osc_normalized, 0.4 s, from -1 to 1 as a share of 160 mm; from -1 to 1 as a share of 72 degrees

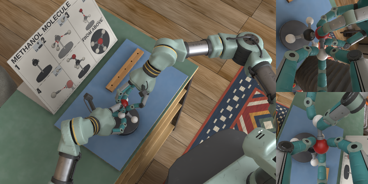R 499 94 179, -6 71 -71, 97 20 12, 27, tips 0 -22 146, 16 11 146, -20 12 147. L 462 133 192, 12 -73 -67, 23 -64 73, 19, tips 0 17 146, 13 -9 146, -17 -10 146. Base. Camera 35 392 1444, 34 -26 -91, -56 -83 3

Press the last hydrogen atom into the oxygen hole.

[-0.006, -0.206, 0.230, 0.000, 0.000, 0.000, 0.40, 0.000, -0.067, 0.002, 0.074, 0.039, 0.004, -0.057, 0.032, 0.002, -0.060, 0.199, 0.221, 0.000, 0.000, 0.000, 0.51, 0.000, 0.069, 0.007, 0.070, -0.036, 0.002, -0.063, -0.030, 0.001, 0.000, 0.000, 0.000]
